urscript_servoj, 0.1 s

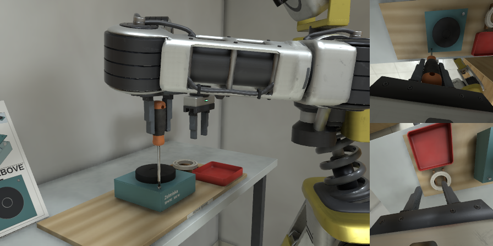R joints 105 80 -107 134 -90 87 -100, 308 -295 134, 0 0 -100, 45 89 0, 51. L joints 93 17 -79 103 96 -101 -136, 373 8 215, 0 0 -100, -69 -73 0, 33. Torso joints 414. Base. Camera 220 721 368, 13 -97 -19, -99 -13 0
servoj([1.8272, 1.4012, -1.8623, 2.3323, -1.5684, 1.5114, -1.7444]) # right
rq_move(138) # right
servoj([1.6290, 0.2943, -1.3810, 1.7992, 1.6774, -1.7580, -2.3804]) # left
rq_move(179) # left
set_torso([0.414])
set_base([0.000, 0.000, 0.0000])

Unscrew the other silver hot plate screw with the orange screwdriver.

servoj([1.8261, 1.4001, -1.8631, 2.3303, -1.5689, 1.5103, -1.7452]) # right
servoj([1.6401, 0.2979, -1.4041, 1.8029, 1.6829, -1.7344, -1.8950]) # left
rq_move(202) # left
